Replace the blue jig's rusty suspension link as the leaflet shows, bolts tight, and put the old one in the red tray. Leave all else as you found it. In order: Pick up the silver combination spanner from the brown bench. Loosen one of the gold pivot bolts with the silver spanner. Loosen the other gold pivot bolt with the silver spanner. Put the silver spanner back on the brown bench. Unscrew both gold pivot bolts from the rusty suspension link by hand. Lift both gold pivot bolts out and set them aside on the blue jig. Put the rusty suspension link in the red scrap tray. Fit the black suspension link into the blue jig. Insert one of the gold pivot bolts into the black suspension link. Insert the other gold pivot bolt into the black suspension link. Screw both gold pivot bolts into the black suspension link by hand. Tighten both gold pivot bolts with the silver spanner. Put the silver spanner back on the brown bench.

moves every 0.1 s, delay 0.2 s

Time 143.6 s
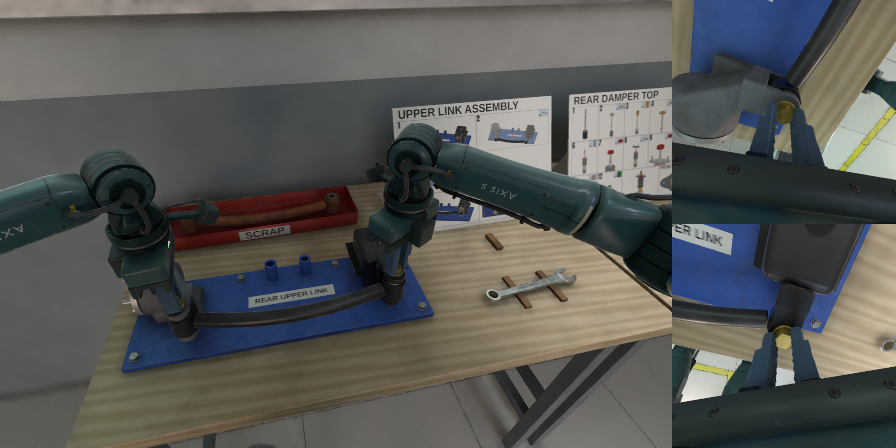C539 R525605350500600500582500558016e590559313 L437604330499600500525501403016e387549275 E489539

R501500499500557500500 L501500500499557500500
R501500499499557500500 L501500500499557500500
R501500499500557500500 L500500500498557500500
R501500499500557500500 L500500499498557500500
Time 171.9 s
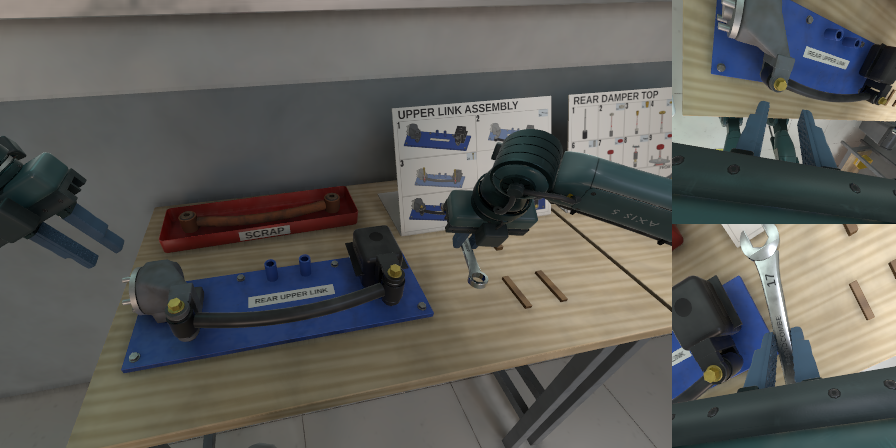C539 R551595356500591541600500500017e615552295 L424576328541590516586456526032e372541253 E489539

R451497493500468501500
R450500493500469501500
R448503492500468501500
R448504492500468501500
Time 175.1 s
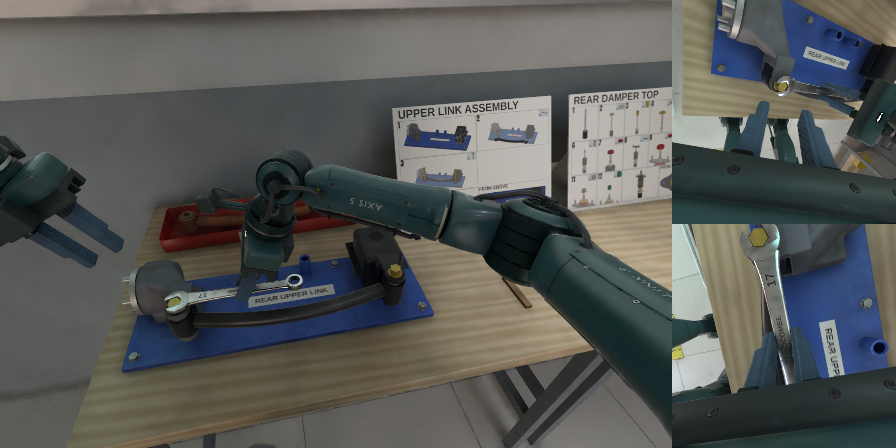C539 R461606337461591489478503598017e555562321 L424575328541590516586456526032e372541253 E489539

hold
R500499495500504500500
R501499491500508500500
R502500486499512501500
R501500482499515501500
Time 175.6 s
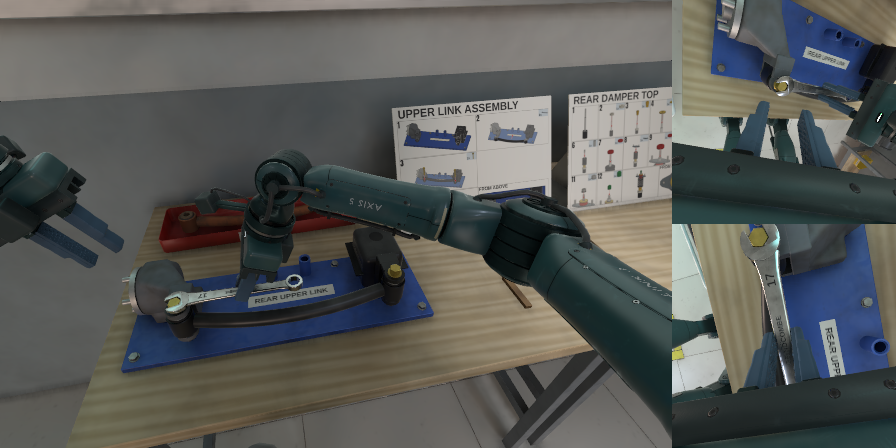C539 R461605336461591490481503598017e555562321 L424575328541590516586456526032e372541253 E489539

R500499479499517501500
R499499478499516500500
R498500477499515500500
R496500477498514501500
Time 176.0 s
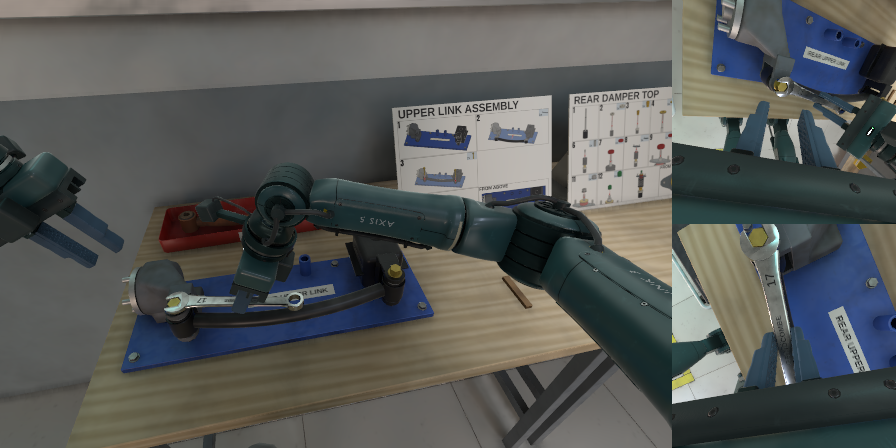C539 R462605330459591499503502600017e559563320 L424576328541590516586456526032e372541253 E489539

R496500479498510501500
R496499481498505500500
R496500483497502500500
R496500483
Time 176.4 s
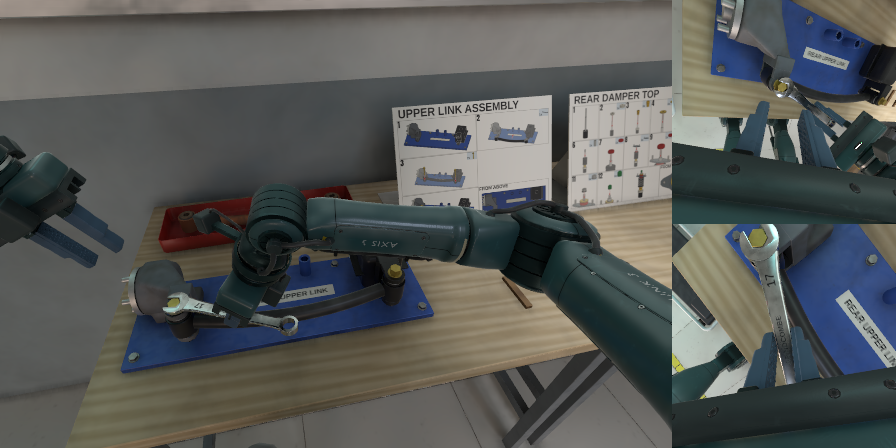C539 R461605325460591509524501597017e558564320 L424576328541590516586456526032e372541253 E489539

hold
hold
R498500489496496501500
R499500495496494501500
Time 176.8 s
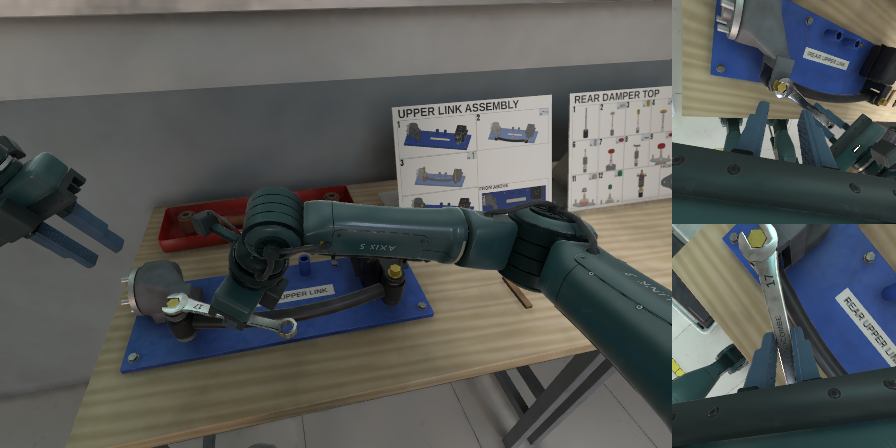C539 R461605324460591511526500596017e558564320 L424576328541590516586457526032e372541252 E489539

R500500499497495500500
R502500501
R510500502
R519498501
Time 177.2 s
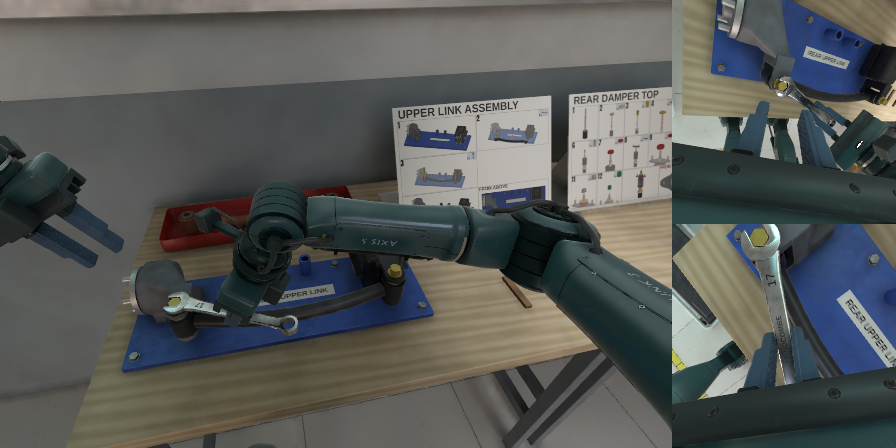C539 R462605326459591507522502598017e559564320 L424575328541590516586456526032e372541253 E489539

R522487501
R524478502
R534479509500497500500
R547486515500495500500e545488492
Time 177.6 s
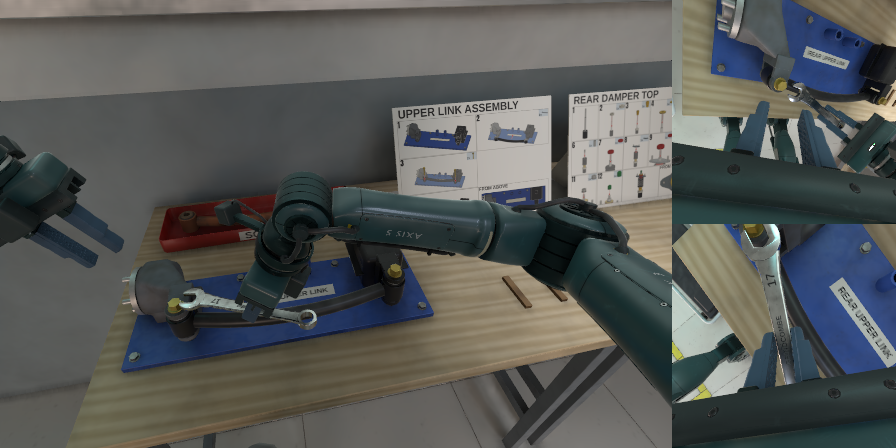C539 R469602326459591505520503598017e565563320 L424575328541590516586456526032e372541253 E489539

R557494519500494500500
R562498521501494500500
R563501521501493500500
R563501521500493500500
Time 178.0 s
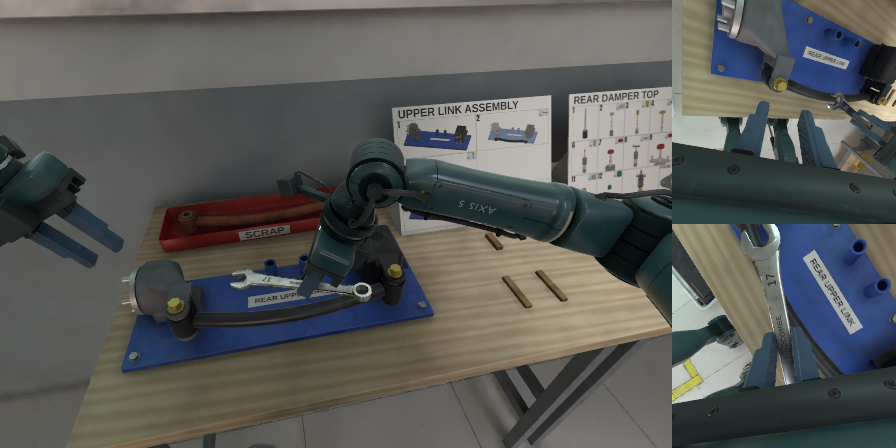C539 R491597334459591503513503599017e583558317 L424575328541590516586456526032e372541253 E489539

R563501522500493500500
R563501522500493500500
R563501521501493500500
R563501521501493500500
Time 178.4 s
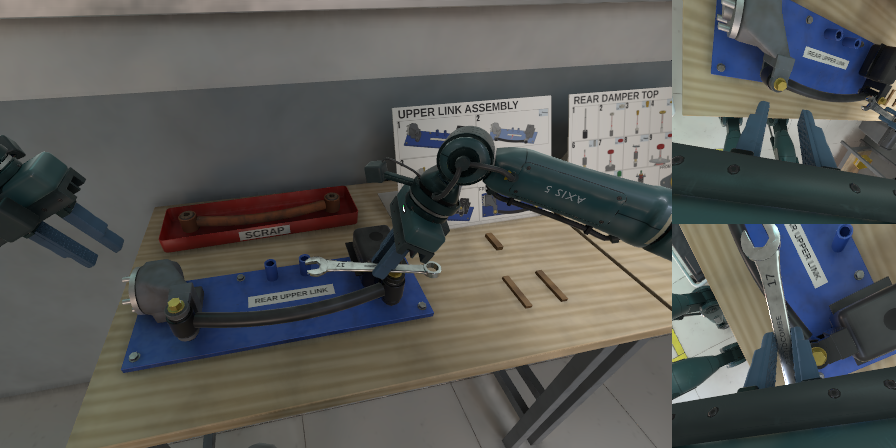C539 R519597343458591499502503600017e603556306 L424575328541590516586456526032e372541253 E489539

R563501521500493499500
R560502521500494500500
R545509515501495500500
R526516509501496499500
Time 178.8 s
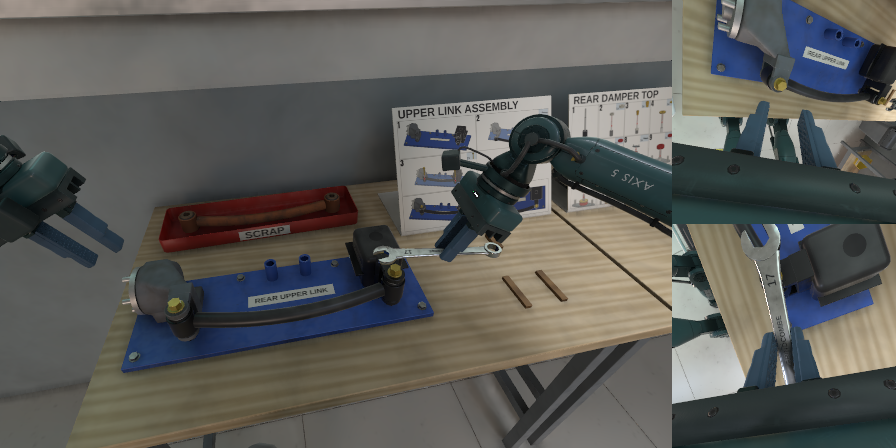C539 R547598353458591495492502600017e614554296 L424575328541590516586456526032e372541253 E489539

R510518503
R500515500
R498509499
hold
